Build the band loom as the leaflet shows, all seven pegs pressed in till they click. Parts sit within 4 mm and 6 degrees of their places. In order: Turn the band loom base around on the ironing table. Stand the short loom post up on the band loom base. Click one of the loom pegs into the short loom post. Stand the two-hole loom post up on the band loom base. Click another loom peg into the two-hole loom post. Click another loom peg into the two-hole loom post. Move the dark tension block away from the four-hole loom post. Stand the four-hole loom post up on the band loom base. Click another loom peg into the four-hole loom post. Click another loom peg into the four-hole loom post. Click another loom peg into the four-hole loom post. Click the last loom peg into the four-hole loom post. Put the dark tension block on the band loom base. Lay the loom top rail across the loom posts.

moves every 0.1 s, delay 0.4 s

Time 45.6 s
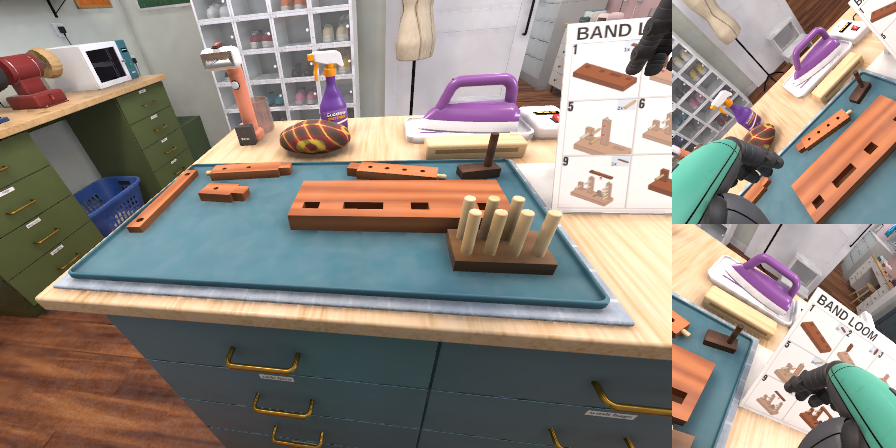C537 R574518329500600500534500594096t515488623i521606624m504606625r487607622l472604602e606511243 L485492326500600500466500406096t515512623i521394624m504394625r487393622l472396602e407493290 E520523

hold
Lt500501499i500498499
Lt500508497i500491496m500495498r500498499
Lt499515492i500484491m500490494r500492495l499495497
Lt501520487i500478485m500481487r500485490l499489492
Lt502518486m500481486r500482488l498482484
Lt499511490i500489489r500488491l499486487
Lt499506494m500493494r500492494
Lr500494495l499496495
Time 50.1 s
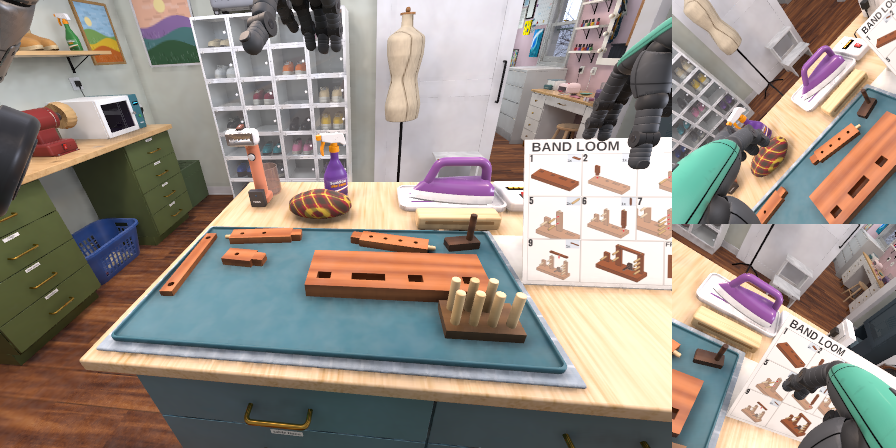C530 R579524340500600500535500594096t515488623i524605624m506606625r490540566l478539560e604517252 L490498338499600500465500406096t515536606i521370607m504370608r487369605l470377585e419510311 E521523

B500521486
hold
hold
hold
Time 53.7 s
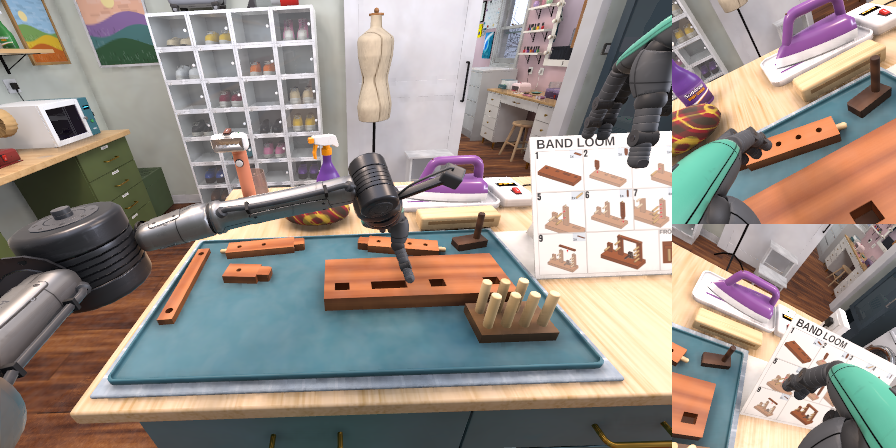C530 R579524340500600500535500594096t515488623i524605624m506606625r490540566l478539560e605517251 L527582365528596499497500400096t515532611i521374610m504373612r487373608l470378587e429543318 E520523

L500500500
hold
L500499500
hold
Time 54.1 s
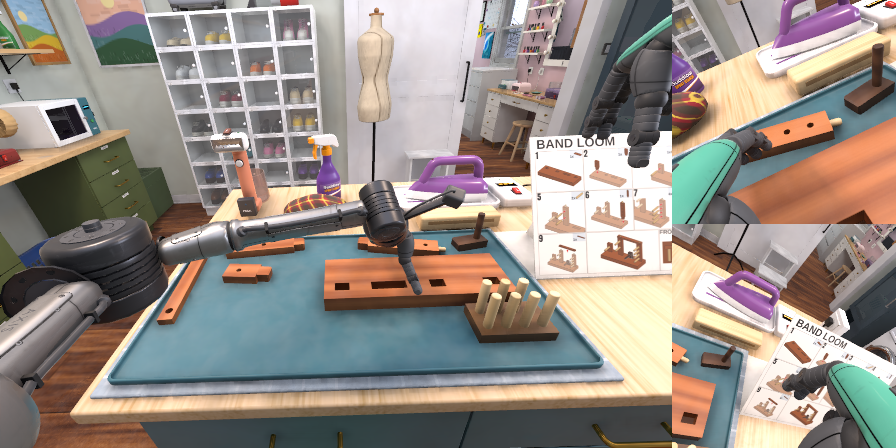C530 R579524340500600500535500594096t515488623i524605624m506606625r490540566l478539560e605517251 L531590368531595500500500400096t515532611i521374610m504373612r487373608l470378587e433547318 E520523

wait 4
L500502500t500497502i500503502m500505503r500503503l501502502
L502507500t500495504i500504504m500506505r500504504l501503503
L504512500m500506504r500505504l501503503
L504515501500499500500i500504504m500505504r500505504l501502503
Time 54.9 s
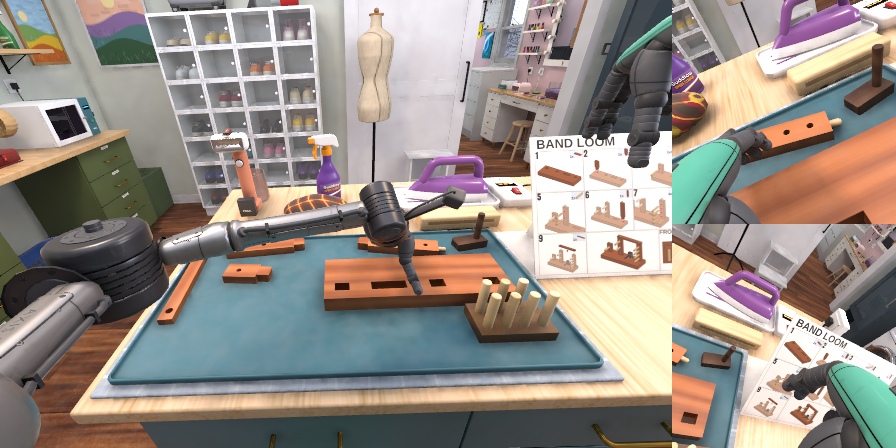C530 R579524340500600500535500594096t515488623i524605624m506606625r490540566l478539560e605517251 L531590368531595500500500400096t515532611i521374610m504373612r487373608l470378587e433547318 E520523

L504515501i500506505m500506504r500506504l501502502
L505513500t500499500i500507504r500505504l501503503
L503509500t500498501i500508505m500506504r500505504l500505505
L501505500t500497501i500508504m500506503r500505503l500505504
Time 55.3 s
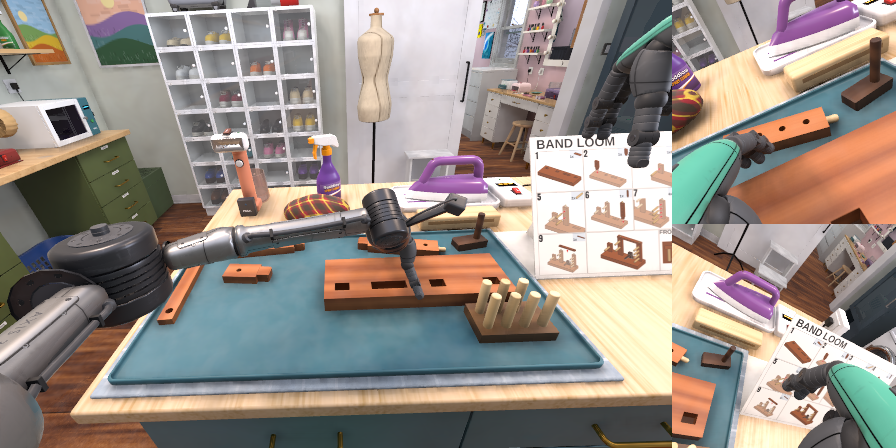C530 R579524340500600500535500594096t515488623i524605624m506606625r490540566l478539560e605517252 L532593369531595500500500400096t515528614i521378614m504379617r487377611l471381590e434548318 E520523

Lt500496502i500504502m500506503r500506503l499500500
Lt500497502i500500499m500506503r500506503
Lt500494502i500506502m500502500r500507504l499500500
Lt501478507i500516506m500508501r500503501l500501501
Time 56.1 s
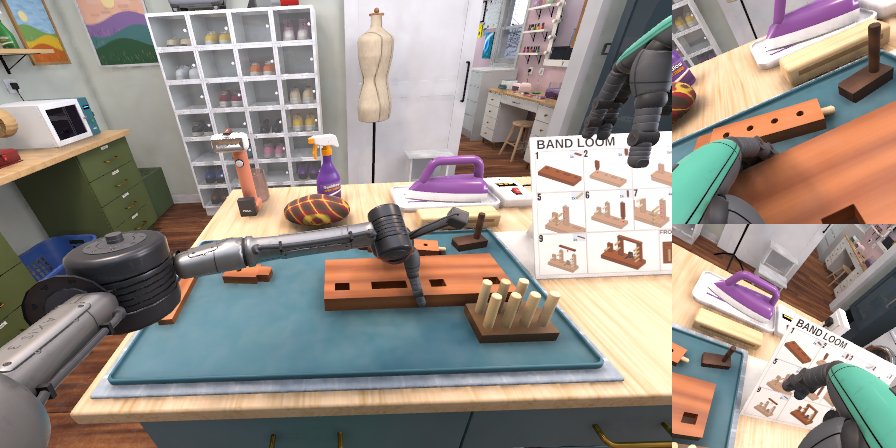C530 R579524340500600500535500594096t515488623i524605624m506606625r490540566l478539560e605517251 L533598369531595501501501400096t515521617i521387620m504389623r488387619l472386595e436551318 E520523

Lr500507502
Lm500517502r500506502
hold
Lt501455505m500518502l500503503
hold
L501500499500499500500t501456505i499532507l500502502
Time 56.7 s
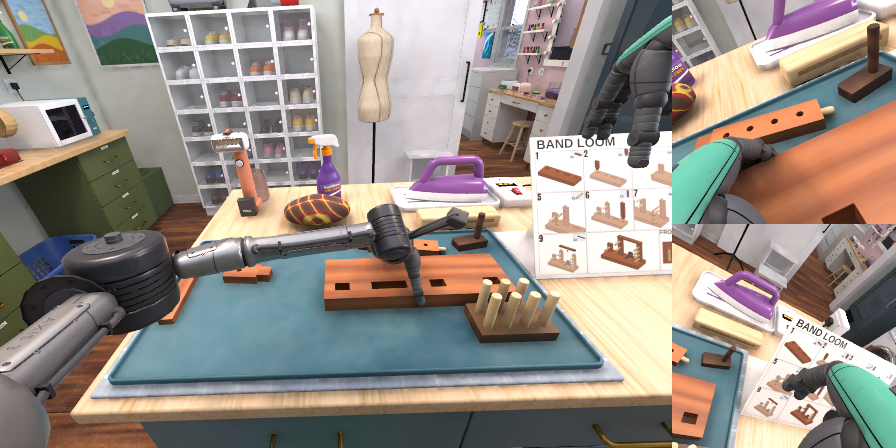C530 R579524340500600500535500594096t515488623i524605624m506606625r490540566l478539560e605517252 L533598369531595501500501400096t515519619i521389621m504390623r488388619l472387596e436551318 E520523

L501498499
L501493499
L500488500
L494481503501499500500e495489501
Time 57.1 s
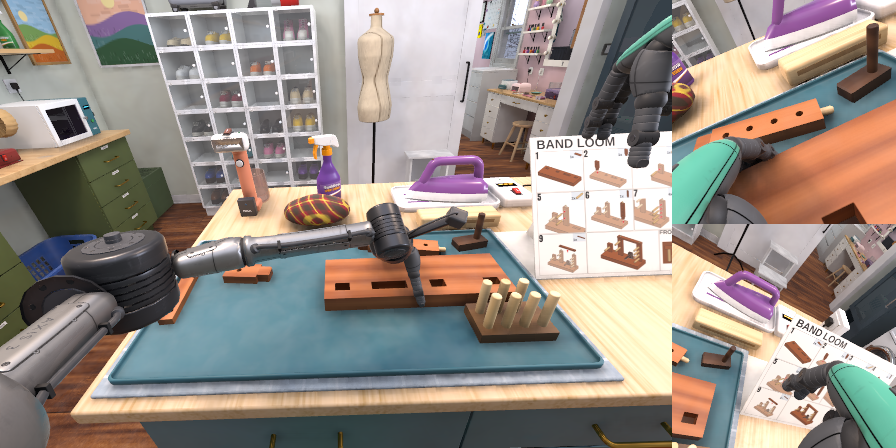C530 R579524340500600500535500594096t515488623i524605624m506606625r490540566l478539560e605517252 L533598369531595500500500400096t515519619i521388621m504389623r487388618l472387596e436551318 E520523

L486478505501501500500t497457504m502519502r501507502
L475479509500505500500
L468484511500509499500
L464489512501514499500t495457504i500534506
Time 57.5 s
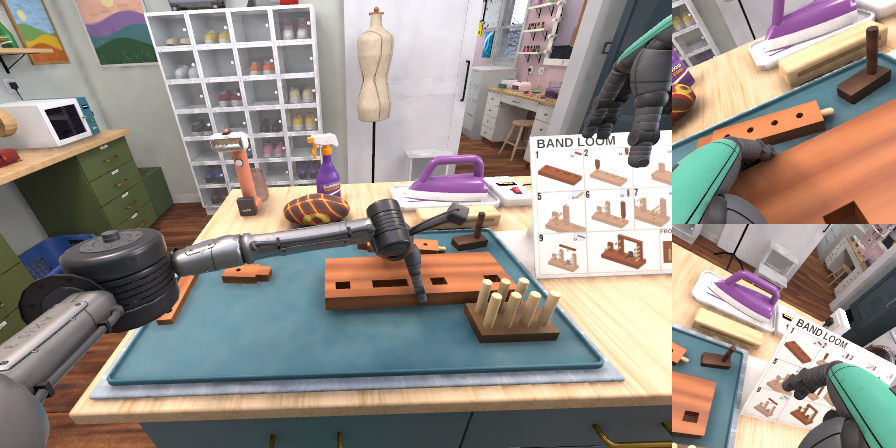C530 R579524340500600500535500594096t515488623i524605624m506606625r490540566l478539560e605517251 L533596369531595500500500400096t518519620i520387621m503389623r487388619l472387596e435550318 E520523

L466494510500518500500
L472495506500520500500
L479495501500522500500t495458504r501507502e481496492
L484495498501523500500e486496494
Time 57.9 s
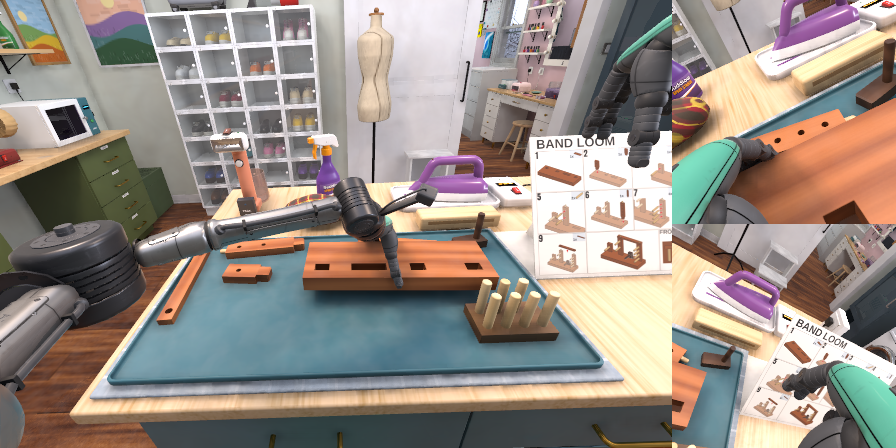C530 R579524340500600500535500594096t515488623i524605624m506606625r490540566l478539560e605517251 L522590373531595497490500400096t518519620i520387620m504389623r487388619l472387596e426547317 E520523

L487495496501523500500e491499496
L490496493500524500500e496502498
L492495492500524500500t495459504l500503502e499502499
L493496491500524500500e501502500
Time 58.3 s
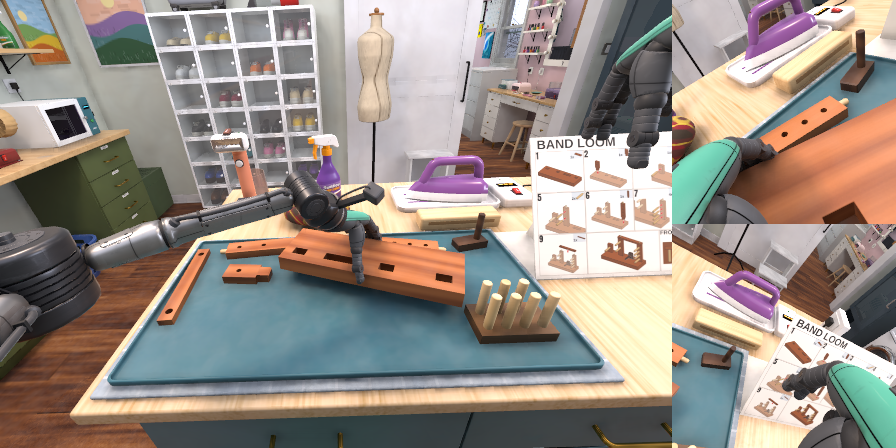C530 R579524340500600500535500594096t515488623i524605624m506606625r490540566l478539560e605517251 L511589375529595487459500409096t516519620i521388621m504389623r487388618l472387596e415546313 E520523

L494496490500524500500
L495496489500524500500
L496497488500523500500
L496498488500523500500t495460504l499503503
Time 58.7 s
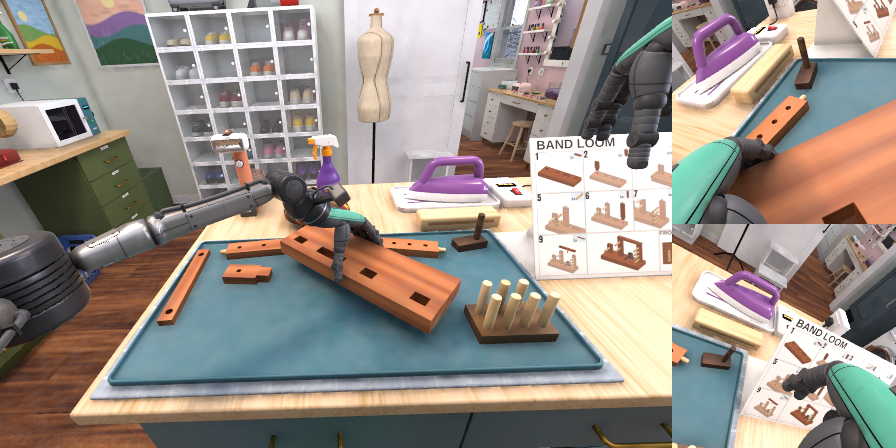C530 R579524340500600500535500594096t515488623i524605624m506606625r490540566l478539560e605517251 L506589372522595478430500429096t515519620i521388621m504389623r487388618l472387596e412547311 E520523

L496497488501524500500
L496497488500524500500
L496497488500523500500
L496498489500523500500
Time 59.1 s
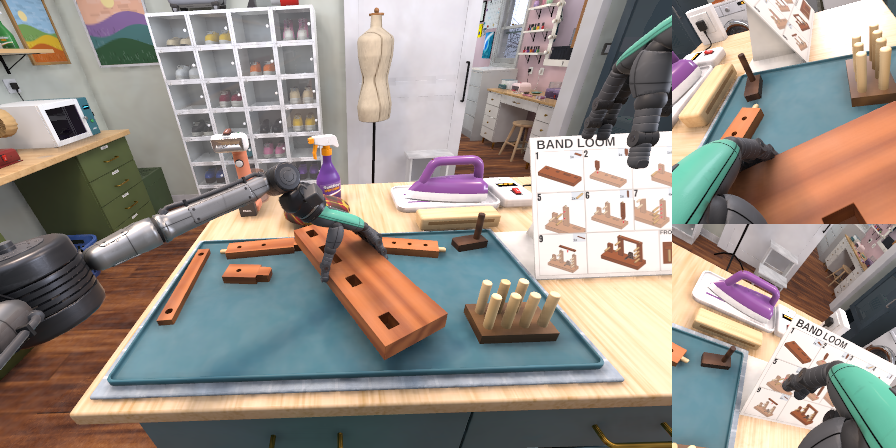C530 R579524340500600500535500594096t515488623i524605624m506606625r490540566l478539560e605517251 L504589367513595472409500458096t515519620i521388621m504389623r488388618l472387596e415548312 E520523

L496498489500524500500t495461505i500534507r501508503l500503502
L496497489500524501500e519496506
L496497490500523501500e518494505
L496497490500523500500e518495505
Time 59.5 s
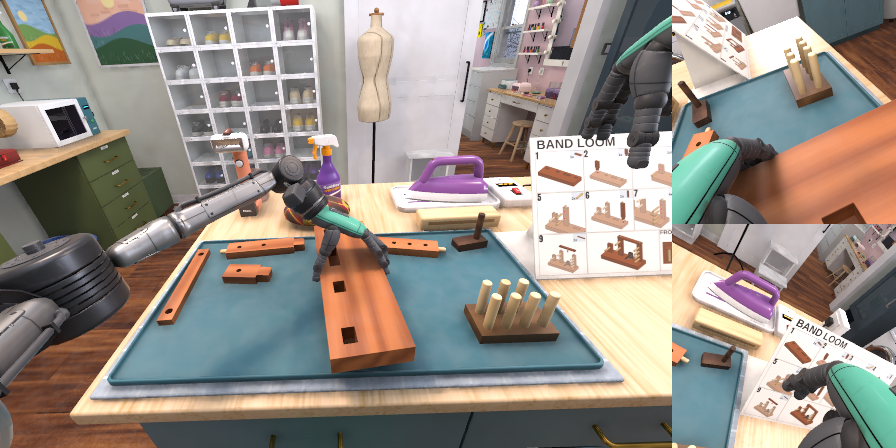C530 R579524340500600500535500594096t515488623i524605624m506606625r490540566l478539560e605517251 L502589362503595469400501493096t515519620i521388621m504389623r487388618l472387596e421550314 E520523

L496497489500524500500e519497504
L496497490500524500500t497460506r501508503l499503502e519497503
L496497490500523500500e518496503
L496498489500523501500t498460506i499532506l499503503e516497502
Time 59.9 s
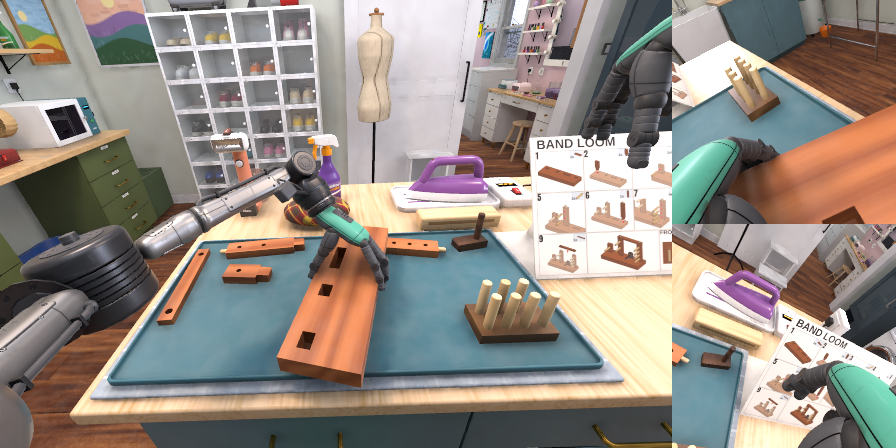C530 R579524340500600500535500594096t515488623i524605624m506606625r490540566l478539560e605517251 L499589358492595471404500529096t513521619i521389621m504390623r488389619l472388596e428549317 E520523

L496497488500524501500e514496501
L496498488500524501500t499460506m501517502r500509503e513497501
L496498488500523500500l499502501e509495501
L496500487500523500500e506491501
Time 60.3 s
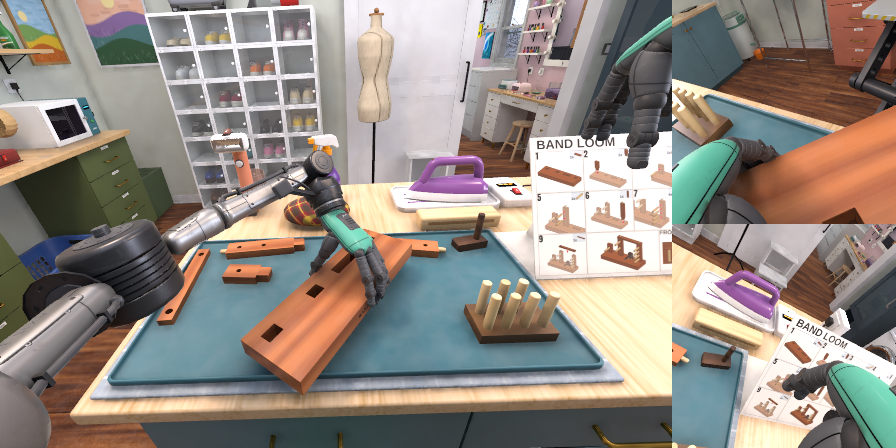C530 R579524340500600500535500594096t515488623i524605624m506606625r490540566l478539560e605517251 L497589354482595476421501561096t513521619i521390622m504391624r488389619l472388597e436548318 E520523

L496501487500523500500e505487502
L496502487500523500500t499460506l499503502e504486502
L496503487500523500500e503486501
L497502488500521500500e503486501
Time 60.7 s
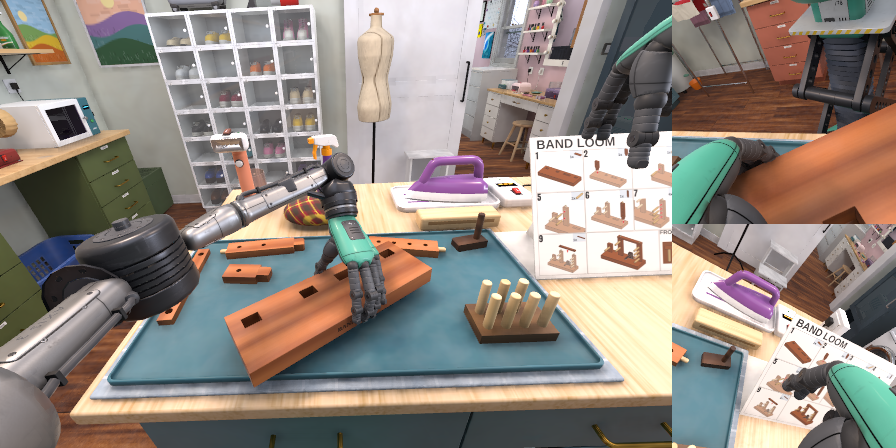C530 R579524340500600500535500594096t515488623i524605624m506606625r490540566l478539560e605517251 L495590349474595484447500585096t514521619i521390622m504391624r488390620l472389597e441547319 E520523

L497502489500518500500e503486501
L497502492500513500500e502490501
L498500495500508500500e501491500
L499499497500504500500e501493500
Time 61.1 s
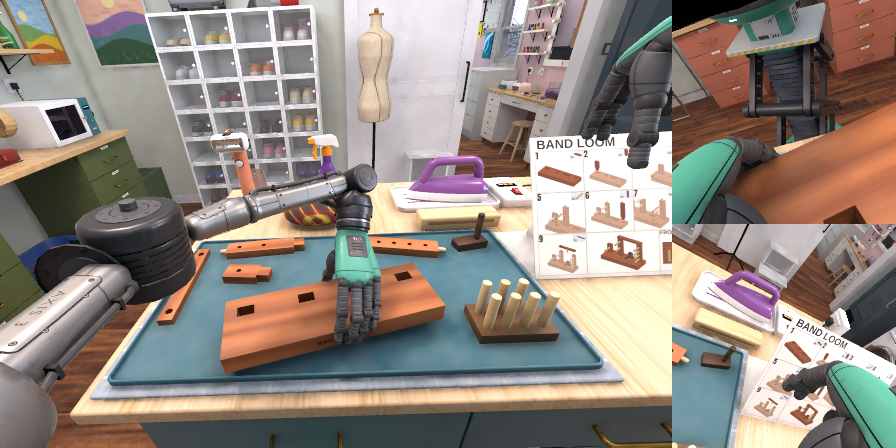C530 R579524340500600500535500594096t515488623i524605624m506606625r490540566l478539560e605517251 L493592344470595494481500598096t515521619i521389622m504391624r487390620l471389597e442542320 E520523

Le501494500
L501497499
hold
L501497499500500500500i500533506l501503502
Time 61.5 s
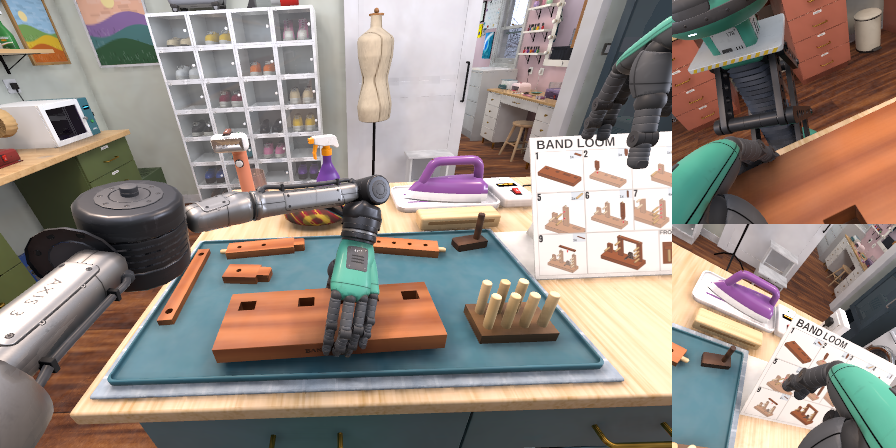C530 R579524340500600500535500594096t515488623i524605624m506606625r490540566l478539560e605517251 L492594342470595500498500600096t515521619i521389621m504391624r487390620l471389597e443537320 E520523

hold
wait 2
L500498499500501501500
L501500498
L502502498500501500500
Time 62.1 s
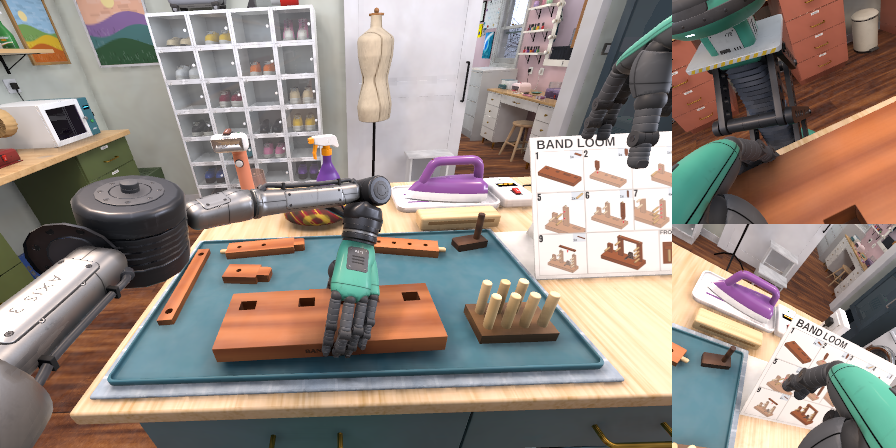C530 R579524340500600500535500594096t515488623i524605624m506606625r490540566l478539560e605517251 L492594342470595500499500600096t516521619i521389622m504391624r488390620l472389597e443536320 E520523

L501502498500501500500
L500502499
L500502499
L501502499
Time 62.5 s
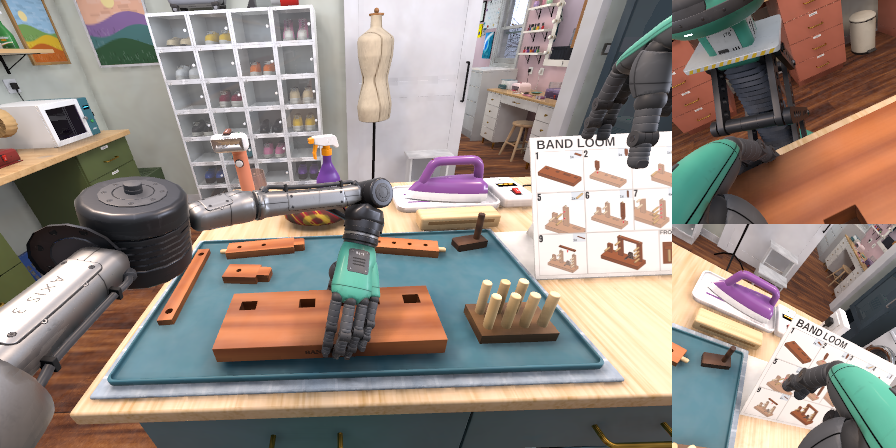C530 R579524340500600500535500594096t515488623i524605624m506606625r490540566l478539560e605517251 L492595341469595500500500600096t516521619i521389622m504391624r488390620l472389597e444536320 E520523

L501502499
Lt496460506i499534506m502518502l500502502
L500497499
hold
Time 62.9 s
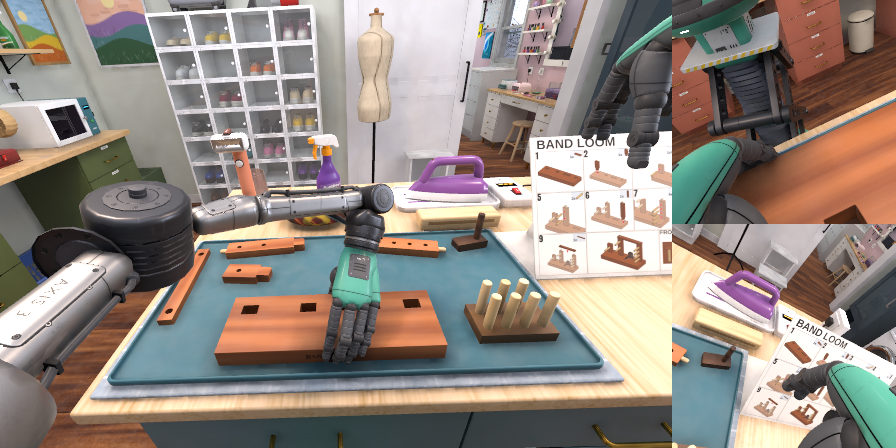C530 R579524340500600500535500594096t515488623i524605624m506606625r490540566l478539560e605517251 L492598341469595500501500600096t516521619i521389622m504391624r488390620l472389597e444537320 E520523

Ll500501500
Ll500506504
Ll500501501
hold
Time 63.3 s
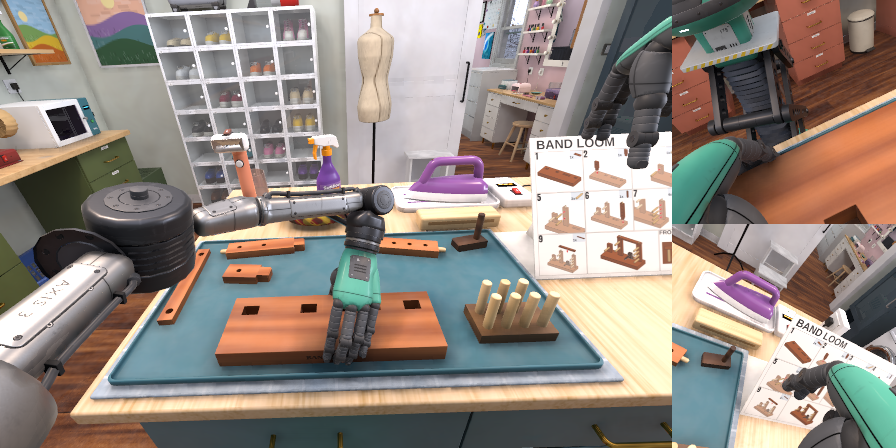C530 R579524340500600500535500594096t515488623i524605624m506606625r490540566l478539560e605517251 L492598341469595500501500600096t516522619i521390622m504391624r488390620l472389597e445538320 E520523

Lt497461506i500532505m501517501
L500501500t497482505i500515504m501508501r500504501
L499502500t500501500i499500500m501500500r500500501l500501500
L499502499t500501499i500499499m500499499r500499500l500500499
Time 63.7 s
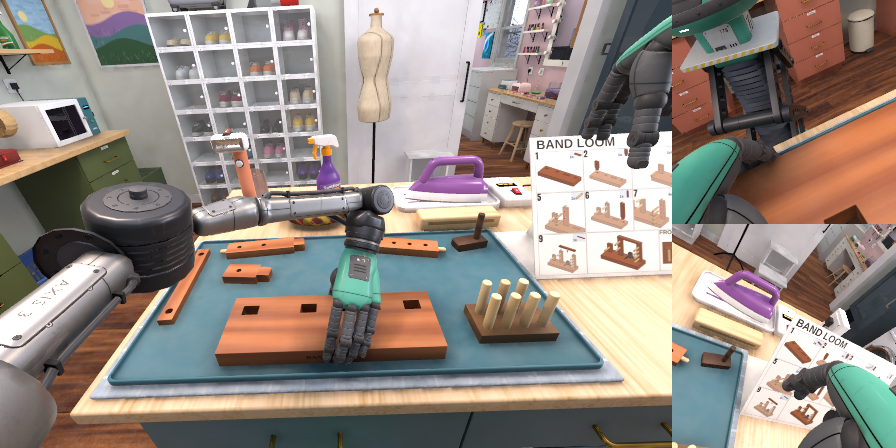C530 R579524340500600500535500594096t515488623i524605624m506606625r490540566l478539560e605517251 L492598341469595500501500600096t516522619i521390622m504391624r488390620l472389597e445538320 E520523

Lt500501498i500499499m500499499r500499499
Lt499500499i500499499m500498499r500498498l499497498
Lt499502498i500497498m500497498r500497497l499496497
Lt498505496i500492495m500490493r500491494l498492492
Lt497509492i500489492m500488490r500489492l497489489
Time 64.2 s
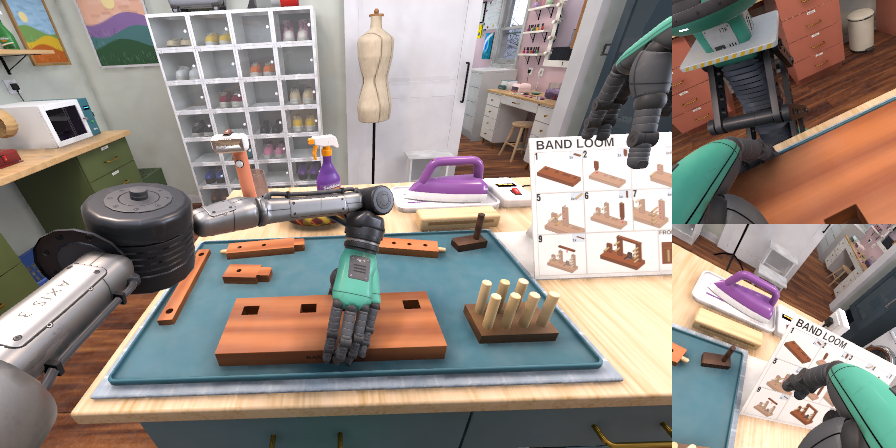C530 R579524340500600500535500594096t515488623i524605624m506606625r490540566l478539560e605517252 L492598341469595500501500600096t516524618i521388621m505389624r488388620l473389597e444538320 E520523

L501498500t495507493i500492494r500490493l498493492
L502495500t499502498m499495496l499497497
L503491500t501498502
L504486501500499500500e505488500
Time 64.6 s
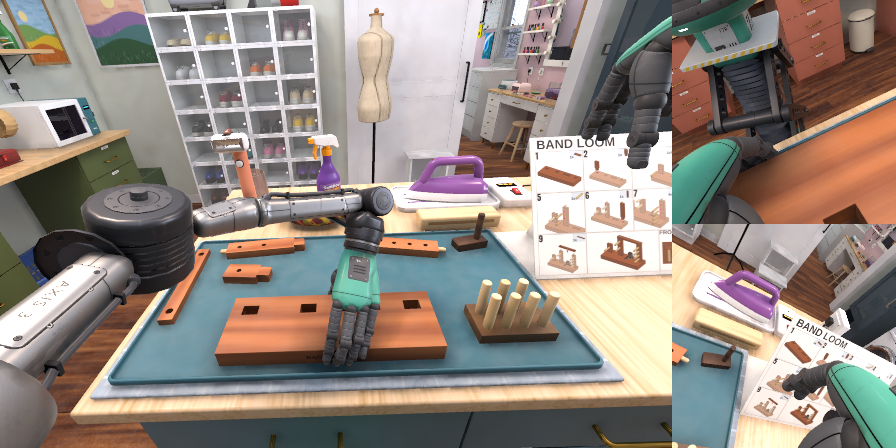C530 R579524340500600500535500594096t515488623i524605624m506606625r490540566l478539560e605517251 L492599341469595500501500600096t516527615i521385618m505386621r488385616l472385594e444538320 E520523

L504483503500495500500e505485500
L503482506499491500500
L501485511499485500500
L499488515499479500500
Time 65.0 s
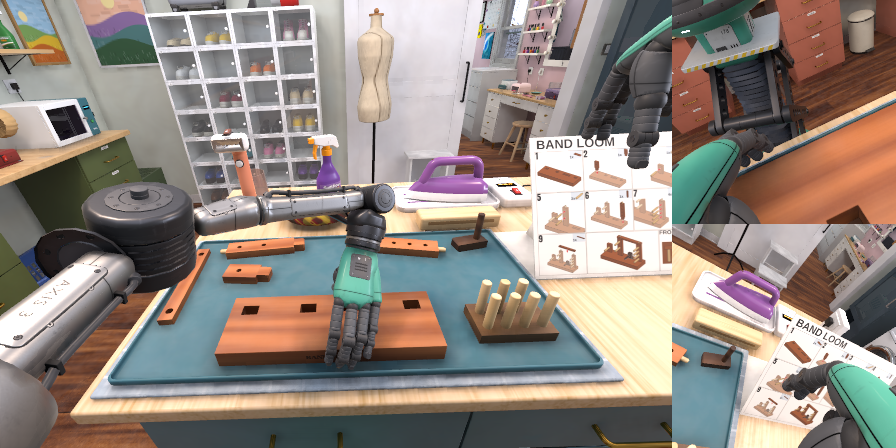C530 R579524340500600500535500594096t515488623i524605624m506606625r490540566l478539560e605517251 L493597341469595500501500600096t514532610i521377612m504376613r488375610l470379588e445537320 E520523

L497491518498475501500
L496493519498473501500
L496493518498472500500e495500501
L496492519498472500500e492502499
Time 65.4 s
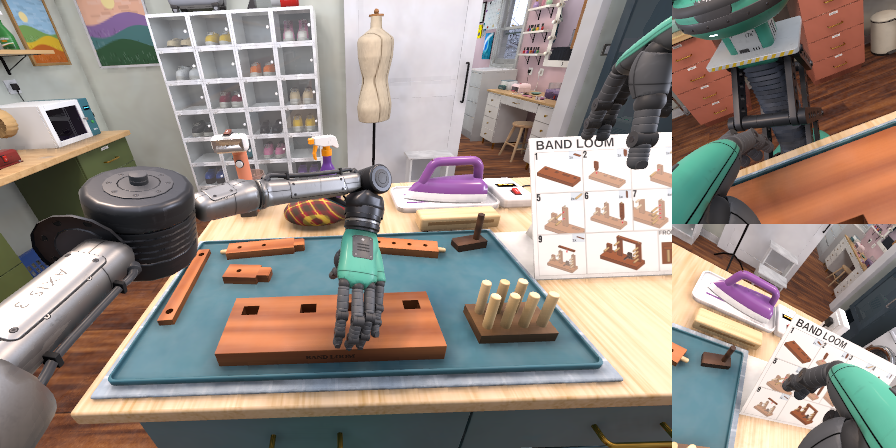C530 R579524340500600500535500594096t515488623i524605624m506606625r490540566l478539560e605517252 L494590344469595495487501599096t515531612i521377612m504376613r488375609l470379589e446533320 E520523

L495492519498473500500e491503500
L495494519498473500500
L495493519499472500500
L495493518499472500500
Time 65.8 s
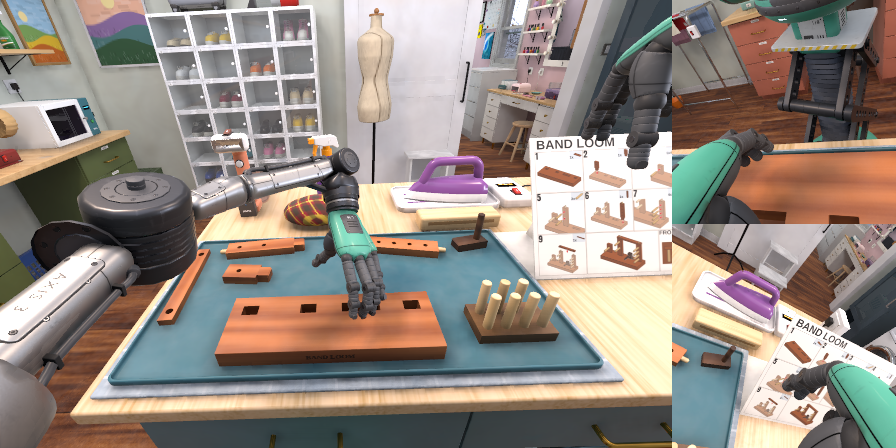C530 R579524340500600500535500594096t515488623i524605624m506606625r490540566l478539560e605517251 L493586351474594480449504586096t515531612i521377612m504376613r488375609l470379589e445535320 E520523

L495493518498473500500
L495493518498473500500
L495493518498472500500
L495493518498472500500
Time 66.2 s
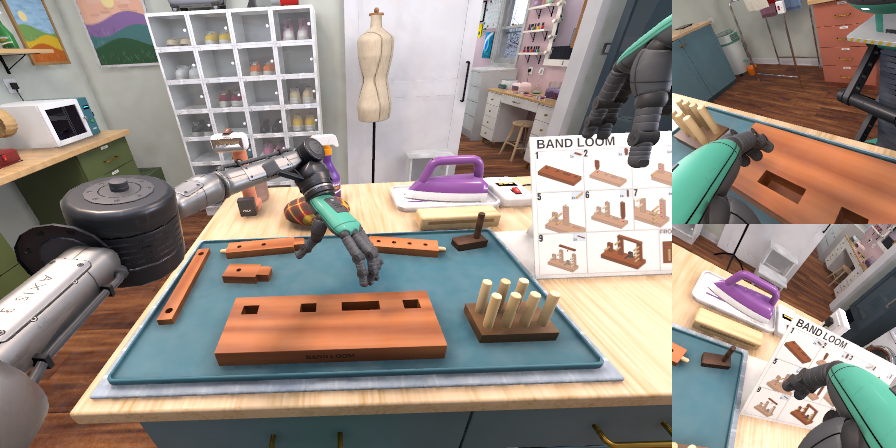C530 R579524340500600500535500594096t515488623i524605624m506606625r490540566l478539560e605517251 L491583359485593468418506557096t515531612i521377612m504376613r488375609l470379589e440535320 E520523

L495492517498472500500
L495492517498472500500e473493492
L495493516499474500500
L496494514499477500500
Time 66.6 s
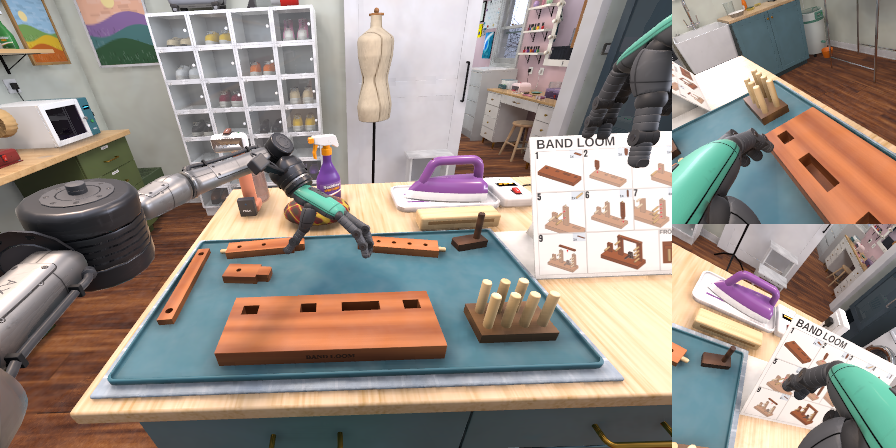C530 R579524340500600500535500594096t515488623i524605624m506606625r490540566l478539560e605517251 L490580367500592461402507518096t515531612i521377612m504376613r488375609l470379589e431535319 E520523

L497495511499482500500
L498496508499488500500
L498498504500493500500
L499499501500497500500
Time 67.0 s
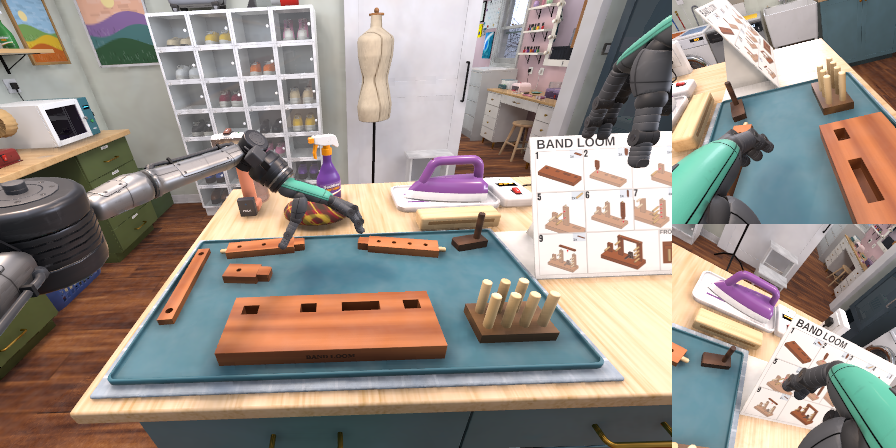C530 R579524340500600500535500594096t515488623i524605624m506606625r490540566l478539560e605517252 L489577375516591462403507476096t515531612i521377612m504376613r488375609l470379589e420533316 E520523

L500499501500499500500
hold
hold
hold
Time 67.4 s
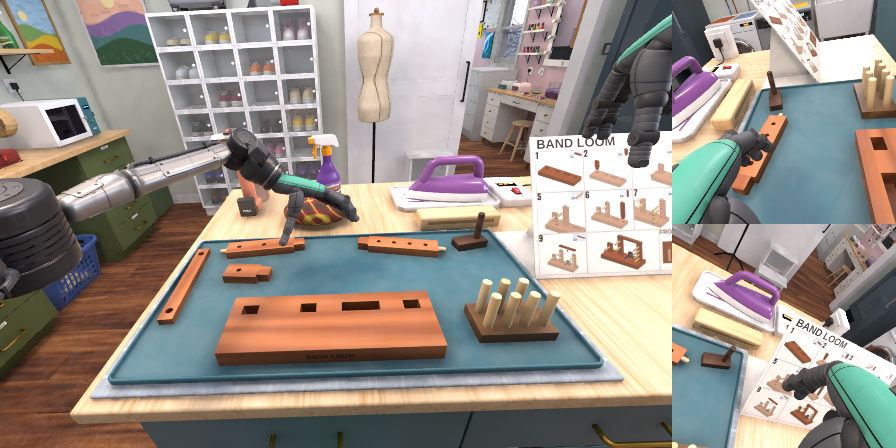C530 R579524340500600500535500594096t515488623i524605624m506606625r490540566l478539560e605517251 L488575379523590464410506457096t515531612i521377612m504376613r488375609l470379589e415533313 E520523

L499500499t500499501i500501501
Lt501495504i501505505m501503503r499511505l501503503
Lt503490507i502511509m502509507r499549505l501522514
Lt502485509i503510508m502515510r501578480l505562511
Lt501486507i502514507m502515509r503570455l508577482
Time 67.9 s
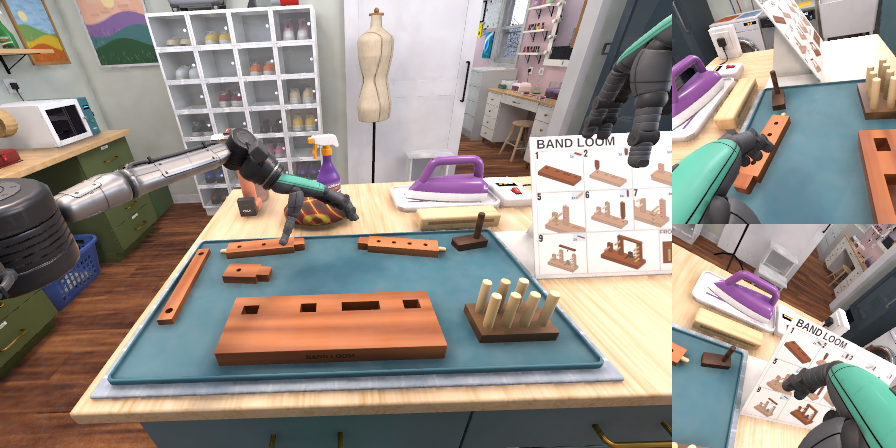C530 R579524340500600500535500594096t515488623i524605624m506606625r490540566l478539560e605517251 L488575379524590464410506456096t515531612i521377612m504376613r488375609l470379589e415533313 E520523

Lt500490505l507557457
Lr501508475l503524462
Lt499498501r501501491l501503483
Lr500500495
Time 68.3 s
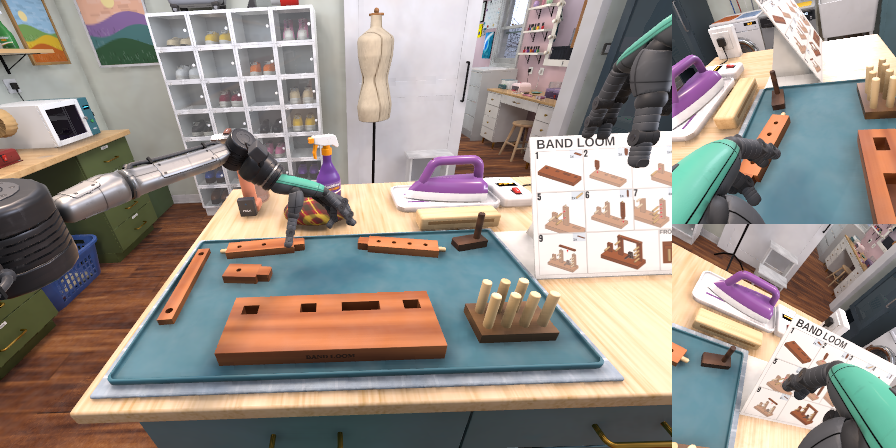C530 R579524340500600500535500594096t515488623i524605624m506606625r490540566l478539560e605517251 L488575379524590464410506456096t517520620i524386621m505386621r488439606l473421605e415533313 E520523

Ll501500498
B498503503
B492510510
Ll500500498 B485520518
